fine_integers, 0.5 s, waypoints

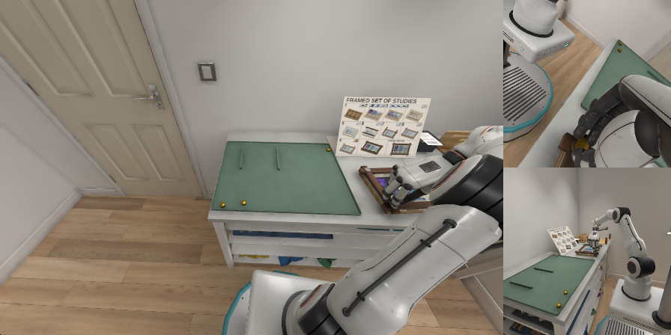R 451 -324 70, -2 0 -100, -18 98 1, 12, tips 21 47 176, 34 80 178, 8 80 178, -14 60 80, -31 60 72. Base. Camera 22 167 609, 70 10 -71, 15 -99 0
45130,-32358,7006,2798,-31074,-66,1193,2132,4679,17572,3413,7966,17806,801,8038,17793,-1411,6041,7964,-3129,5988,7215,0,0,0

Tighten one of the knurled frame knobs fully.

45121,-32456,7073,2849,-31139,-46,1940,2119,4242,17599,3438,8271,17841,803,8379,17869,-1430,6076,7953,-3077,5986,7203,-8,16,-1
